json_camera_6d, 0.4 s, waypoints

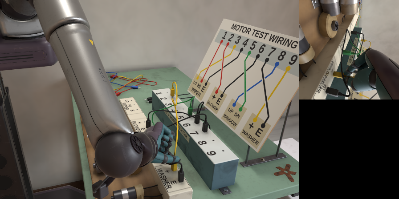R 57 139 635, 73 45 52, -31 -46 83, 0, tips 12 40 124, 19 55 127, 7 44 63, -10 41 57, -21 41 52. Base. Camera 489, 0 -90 -43
{"arm": {"position": [0.057, 0.139, 0.635], "rotation": [-0.613, 0.764, 0.200, -0.308, -0.464, 0.830], "gripper": 0.000, "thumb": [0.012, 0.040, 0.124], "index": [0.019, 0.055, 0.127], "middle": [0.007, 0.044, 0.063], "ring": [-0.010, 0.041, 0.057], "little": [-0.021, 0.041, 0.052]}, "base": [0.000, 0.000, 0.000]}

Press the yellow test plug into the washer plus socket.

{"arm": {"position": [0.055, 0.149, 0.638], "rotation": [-0.622, 0.759, 0.193, -0.305, -0.461, 0.834], "gripper": 0.000, "thumb": [0.017, 0.059, 0.117], "index": [0.019, 0.034, 0.118], "middle": [0.007, 0.045, 0.063], "ring": [-0.011, 0.044, 0.055], "little": [-0.021, 0.041, 0.052]}, "base": [0.000, 0.000, -0.001]}
